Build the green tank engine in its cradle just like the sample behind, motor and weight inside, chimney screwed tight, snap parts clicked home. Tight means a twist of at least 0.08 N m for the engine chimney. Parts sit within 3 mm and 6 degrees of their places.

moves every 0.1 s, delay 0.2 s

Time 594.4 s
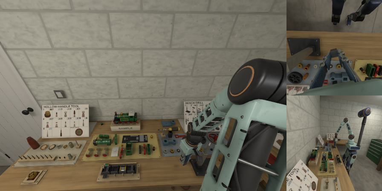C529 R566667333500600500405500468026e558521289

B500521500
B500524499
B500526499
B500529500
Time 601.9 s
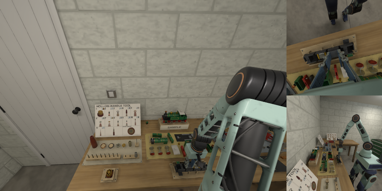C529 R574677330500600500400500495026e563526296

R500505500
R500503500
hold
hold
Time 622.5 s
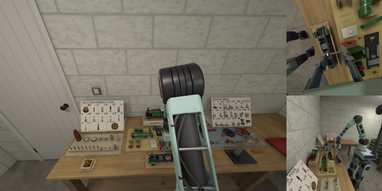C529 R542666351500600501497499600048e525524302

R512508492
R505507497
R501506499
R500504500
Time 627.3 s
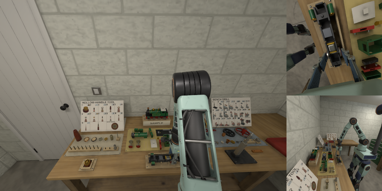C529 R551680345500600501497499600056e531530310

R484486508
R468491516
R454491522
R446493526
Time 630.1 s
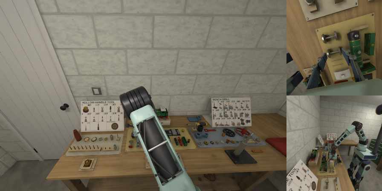C529 R490683375500600500496500600062e493548316

hold
R500500500500500500476
hold
hold
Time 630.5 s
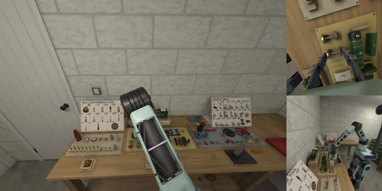C529 R490683375500600500496500600059e493548316

hold
hold
hold
hold
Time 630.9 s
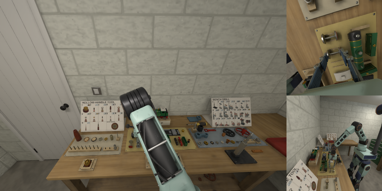C529 R490683375500600500496500600048e493548316

hold
R500497500
R503491498
R518476489
R533463479
R539464474499500500500
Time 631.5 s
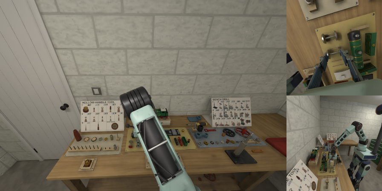C529 R491680374500600500496500600048e496543313

R539472475
R541482474
R546489471
R549497469499501499500
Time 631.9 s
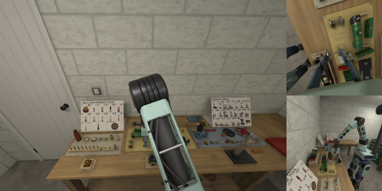C529 R508666363500600501496499600048e507529303

R549503469
R543507473
R536508477
R523509485
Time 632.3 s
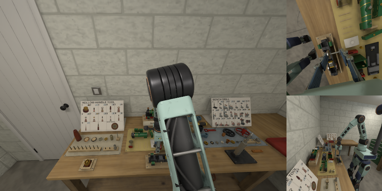C529 R529665350500600500497500600048e517524300

R512508493
R505507497
R501506499
R500504500
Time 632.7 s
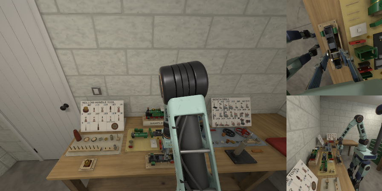C529 R538669344500600499497501600048e521524301

R500502500
R500501500
hold
hold
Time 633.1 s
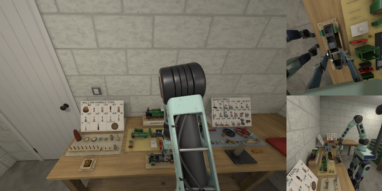C529 R538671344500600499497501600048e521525303

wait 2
R500501500
R501503500501500501500
R501505500
R500505499
R499505500
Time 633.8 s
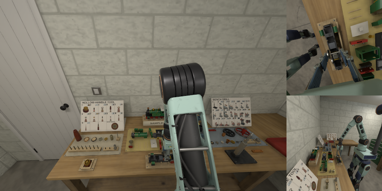C529 R538672344500600500497500600048e522526303

R500505500
R501505499
R500504499
R499503500
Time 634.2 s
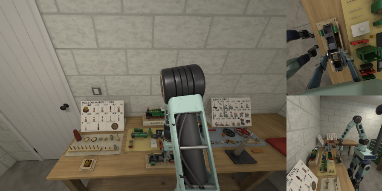C529 R538674344500600500497500600048e523527305

R500503500
R500503500
R500504500
R500505501
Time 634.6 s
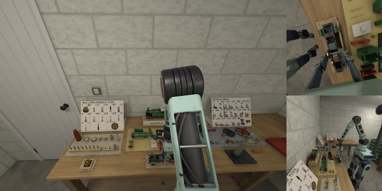C529 R538676344500600500497500600048e523527306

R500505501
R500505500
R500505499
R500505500
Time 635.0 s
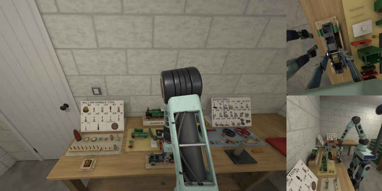C529 R538678344499600500497500600048e523529308

R500505500
R500505500
R500505500
R500503500
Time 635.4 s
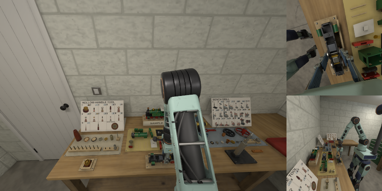C529 R538680344499600500497500600048e524530310

R500501500
hold
hold
R500501500500499500510
R500501500500499500507
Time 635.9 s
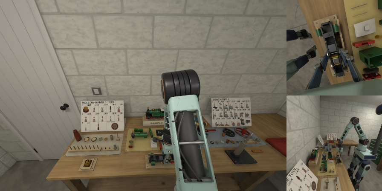C529 R538681344499600500497500600048e524531311

hold
hold
R500492500
R500480500500501500500
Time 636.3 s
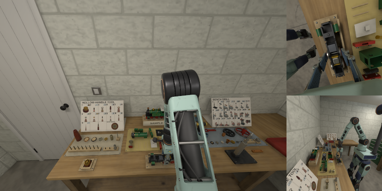C529 R538681344499600500496500600056e524531311

R496476502500501500506
R488481505
R475487512
R460490520
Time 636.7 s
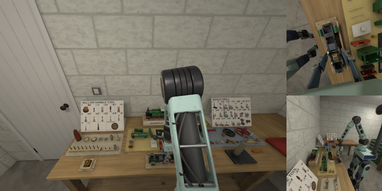C529 R536673345499600501497499600061e521526304

R449492524
R443494526
R443498527
R445501526
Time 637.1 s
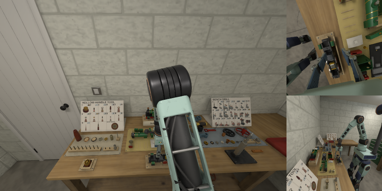C529 R518669354500600500497500600062e508528303

R444502527500500501500
R444503526
R448506524
R455508521
